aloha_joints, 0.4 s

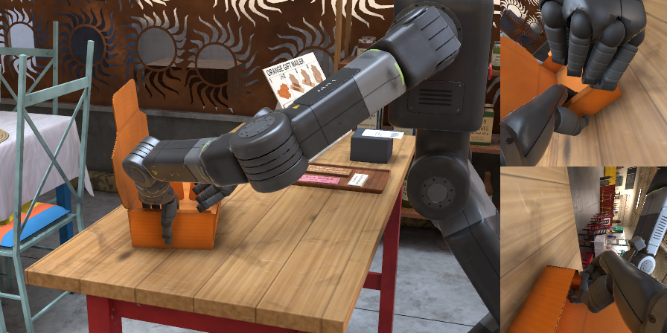R joints 47 5 -79 92 17 -46 -22, 433 185 86, 71 11 -70, -13 99 2, 0, tips 18 41 106, 19 51 107, 7 45 62, -10 43 56, -22 42 51. L joints 52 46 -69 77 98 -54 -60, 485 216 25, 0 0 -100, -26 97 0, 4, tips 15 -44 122, 21 -63 125, 4 -63 124, -12 -63 121, -27 -63 109. Torso joints 358. Base. Camera -70 1402 574, 29 -91 -29, -95 -31 0
[0.910, 0.799, -1.196, 1.346, 1.712, -0.951, -1.043, 0.04, 0.015, -0.044, 0.122, 0.021, -0.063, 0.125, 0.004, -0.063, 0.124, -0.012, -0.063, 0.121, -0.027, -0.063, 0.109, 0.817, 0.095, -1.378, 1.609, 0.288, -0.801, -0.386, 0.00, 0.018, 0.041, 0.106, 0.019, 0.051, 0.107, 0.007, 0.045, 0.062, -0.010, 0.043, 0.056, -0.022, 0.042, 0.051, 0.358, 0.000, 0.000, 0.000]

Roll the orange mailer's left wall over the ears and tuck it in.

[0.907, 0.793, -1.194, 1.333, 1.716, -0.951, -1.052, 0.00, 0.018, -0.064, 0.112, 0.020, -0.045, 0.118, 0.005, -0.055, 0.121, -0.012, -0.062, 0.120, -0.027, -0.062, 0.109, 0.797, 0.100, -1.390, 1.571, 0.278, -0.766, -0.391, 0.00, 0.021, 0.059, 0.094, 0.023, 0.034, 0.096, 0.007, 0.045, 0.062, -0.010, 0.042, 0.056, -0.021, 0.042, 0.051, 0.357, 0.000, 0.000, 0.000]
